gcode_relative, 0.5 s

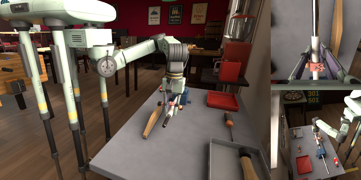R 597 -45 853, 0 0 -100, -100 2 0, 22. Base. Camera 700 -639 1177, -39 85 -36, 91 41 -1

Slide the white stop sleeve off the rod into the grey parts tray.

G91 G1 X-0.1 Y-12.8 Z-0.2 A0.0 B0.0 C0.0 S0.5
